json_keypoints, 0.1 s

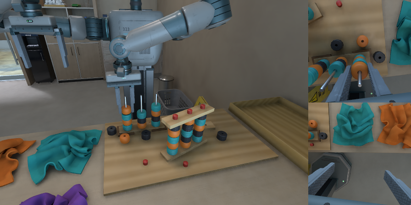R 434 -358 312, 0 0 -100, 0 -100 0, 128. L 497 -63 129, 0 0 -100, 14 -99 0, 40. Base. Camera 1102 -14 495, -87 10 -48, 11 99 2
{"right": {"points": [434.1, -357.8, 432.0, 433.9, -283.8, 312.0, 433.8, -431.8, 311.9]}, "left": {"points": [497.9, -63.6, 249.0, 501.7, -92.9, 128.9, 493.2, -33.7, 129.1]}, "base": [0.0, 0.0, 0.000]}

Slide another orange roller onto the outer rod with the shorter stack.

{"right": {"points": [433.8, -357.6, 432.3, 433.7, -283.7, 312.2, 433.6, -431.7, 312.3]}, "left": {"points": [497.8, -63.6, 245.8, 501.0, -88.1, 125.7, 493.9, -38.7, 125.9]}, "base": [0.1, -0.1, 0.000]}
